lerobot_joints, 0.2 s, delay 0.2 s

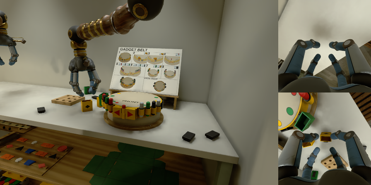R joints 48 54 -112 106 47 -90 -22, 528 -145 106, -1 -13 -99, -1 99 -13, 61, tips 0 -40 179, 41 0 179, 0 41 179, -40 0 179. L joints 12 27 20 90 -10 -116 56, 641 519 216, 0 0 -100, 0 -100 0, 50, tips 0 35 179, 34 0 178, 0 -35 179, -35 0 179. Torso joints 613. Base. Camera -138 -578 303, 95 21 -25, 23 -97 4
{"right_j1.pos": 47.7, "right_j2.pos": 54.0, "right_j3.pos": -111.6, "right_j4.pos": 106.3, "right_j5.pos": 46.8, "right_j6.pos": -90.0, "right_j7.pos": -21.9, "right_grip.pos": 31, "right_thumb_x.pos": 0.0, "right_thumb_y.pos": -39.9, "right_thumb_z.pos": 178.8, "right_index_x.pos": 40.9, "right_index_y.pos": -0.1, "right_index_z.pos": 178.8, "right_middle_x.pos": 0.4, "right_middle_y.pos": 40.8, "right_middle_z.pos": 179.1, "right_ring_x.pos": -40.0, "right_ring_y.pos": 0.4, "right_ring_z.pos": 179.0, "left_j1.pos": 12.2, "left_j2.pos": 27.0, "left_j3.pos": 19.9, "left_j4.pos": 90.4, "left_j5.pos": -9.7, "left_j6.pos": -115.5, "left_j7.pos": 55.7, "left_grip.pos": 25, "left_thumb_x.pos": 0.0, "left_thumb_y.pos": 34.6, "left_thumb_z.pos": 178.9, "left_index_x.pos": 34.4, "left_index_y.pos": 0.0, "left_index_z.pos": 178.3, "left_middle_x.pos": 0.0, "left_middle_y.pos": -34.6, "left_middle_z.pos": 178.7, "left_ring_x.pos": -34.8, "left_ring_y.pos": 0.0, "left_ring_z.pos": 178.7, "t1.pos": 612.7, "forward.pos": 0.0, "left.pos": 0.0, "turn_left.pos": 0.0}

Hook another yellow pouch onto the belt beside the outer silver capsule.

{"right_j1.pos": 47.7, "right_j2.pos": 53.7, "right_j3.pos": -111.9, "right_j4.pos": 105.9, "right_j5.pos": 46.2, "right_j6.pos": -89.6, "right_j7.pos": -21.7, "right_grip.pos": 31, "right_thumb_x.pos": 0.0, "right_thumb_y.pos": -39.1, "right_thumb_z.pos": 178.6, "right_index_x.pos": 40.8, "right_index_y.pos": 0.0, "right_index_z.pos": 179.0, "right_middle_x.pos": 0.4, "right_middle_y.pos": 40.9, "right_middle_z.pos": 179.0, "right_ring_x.pos": -40.4, "right_ring_y.pos": -0.3, "right_ring_z.pos": 178.7, "left_j1.pos": 12.2, "left_j2.pos": 27.0, "left_j3.pos": 19.9, "left_j4.pos": 90.3, "left_j5.pos": -9.7, "left_j6.pos": -115.5, "left_j7.pos": 55.7, "left_grip.pos": 26, "left_thumb_x.pos": 0.0, "left_thumb_y.pos": 34.6, "left_thumb_z.pos": 178.9, "left_index_x.pos": 34.7, "left_index_y.pos": 0.0, "left_index_z.pos": 178.5, "left_middle_x.pos": 0.0, "left_middle_y.pos": -34.9, "left_middle_z.pos": 178.4, "left_ring_x.pos": -35.1, "left_ring_y.pos": 0.0, "left_ring_z.pos": 178.5, "t1.pos": 612.7, "forward.pos": 0.0, "left.pos": 0.0, "turn_left.pos": 0.0}
